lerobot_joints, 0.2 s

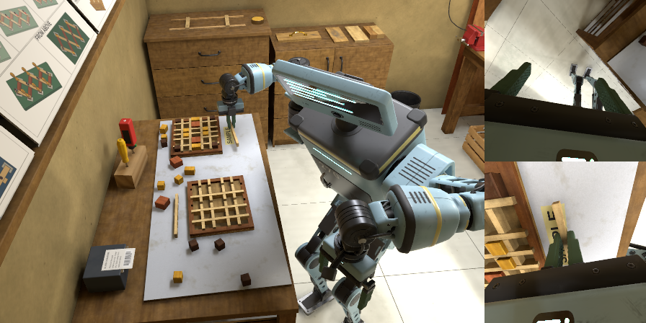R joints 117 135 -90 120 -90 89 99, 147 -614 50, 0 0 -100, -92 39 0, 9. L joints 0 133 39 99 127 -86 33, 477 337 252, 0 0 -100, 0 -100 0, 110. Torso joints 380. Base. Camera 956 653 1057, -44 -64 -63, -81 58 -3
{"right_j1.pos": 117.5, "right_j2.pos": 134.5, "right_j3.pos": -90.0, "right_j4.pos": 120.5, "right_j5.pos": -89.7, "right_j6.pos": 88.7, "right_j7.pos": 99.1, "right_grip.pos": 8, "left_j1.pos": 0.4, "left_j2.pos": 133.1, "left_j3.pos": 39.0, "left_j4.pos": 98.9, "left_j5.pos": 126.7, "left_j6.pos": -86.4, "left_j7.pos": 32.6, "left_grip.pos": 100, "t1.pos": 379.8, "forward.pos": 0.0, "left.pos": 0.0, "turn_left.pos": 0.0}

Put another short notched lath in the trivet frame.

{"right_j1.pos": 117.4, "right_j2.pos": 132.6, "right_j3.pos": -83.4, "right_j4.pos": 123.1, "right_j5.pos": -86.2, "right_j6.pos": 93.4, "right_j7.pos": 99.4, "right_grip.pos": 0, "left_j1.pos": 0.5, "left_j2.pos": 133.1, "left_j3.pos": 39.0, "left_j4.pos": 98.8, "left_j5.pos": 126.8, "left_j6.pos": -86.6, "left_j7.pos": 32.5, "left_grip.pos": 100, "t1.pos": 378.7, "forward.pos": -0.1, "left.pos": 0.0, "turn_left.pos": 0.0}
